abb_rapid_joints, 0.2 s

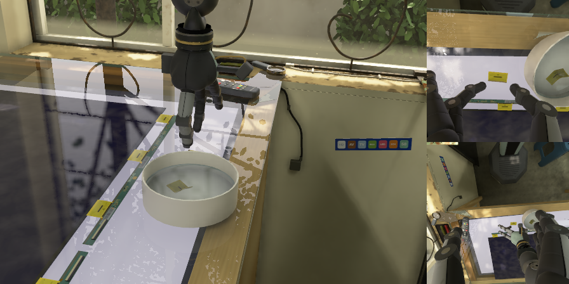R joints -15 147 61 116 -84 61 70, 369 -181 353, 0 0 -100, 0 100 0, 126, tips 0 -75 145, 23 74 147, 0 74 147, -23 74 147. L joints 112 -9 -117 71 -68 30 78, 556 -80 53, 0 0 -100, 4 100 0, 42, tips 0 31 145, 23 -102 129, 0 -29 146, -23 -102 129. Torso joints 705. Camera 388 626 400, 16 -88 -45, -98 -20 4
T_ROB_R: MoveAbsJ [-14.9,146.7,61.2,116.0,-83.8,61.0,69.6], vmax, fine, tool0;
T_ROB_R: g_MoveTo 126.1;
T_ROB_R: Set_thumb [0.0,-75.3,145.1];
T_ROB_R: Set_index [23.0,73.6,146.7];
T_ROB_R: Set_middle [0.0,73.6,146.7];
T_ROB_R: Set_ring [-23.0,73.6,146.7];
T_ROB_L: MoveAbsJ [111.6,-8.6,-117.2,70.9,-67.7,29.7,78.1], vmax, fine, tool0;
T_ROB_L: g_MoveTo 42.1;
T_ROB_L: Set_thumb [0.0,30.9,144.8];
T_ROB_L: Set_index [23.0,-102.5,129.1];
T_ROB_L: Set_middle [0.0,-28.9,146.3];
T_ROB_L: Set_ring [-23.0,-102.1,129.5];
Set_torso [704.7];

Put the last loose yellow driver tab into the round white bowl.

T_ROB_R: MoveAbsJ [-14.9,146.6,61.2,116.0,-83.8,61.0,69.5], vmax, fine, tool0;
T_ROB_L: MoveAbsJ [111.6,-8.5,-117.1,71.1,-67.6,29.6,78.2], vmax, fine, tool0;
T_ROB_L: g_MoveTo 43.1;
T_ROB_L: Set_thumb [0.0,31.1,144.8];
T_ROB_L: Set_index [23.0,-102.3,129.5];
T_ROB_L: Set_middle [0.0,-30.0,146.1];
T_ROB_L: Set_ring [-23.0,-102.2,129.7];
